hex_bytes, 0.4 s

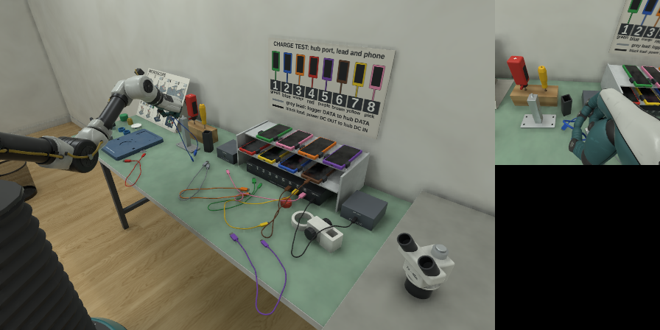R -326 449 1125, -22 87 44, 89 0 45, 0, tips 17 38 107, 19 50 108, 7 45 63, -10 43 56, -22 42 51. Base. Camera 1442, -2 52 85, 100 4 0

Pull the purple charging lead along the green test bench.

6146299108F37387DFFFF7F87C88197F483981F800800800800800800800800800800800800
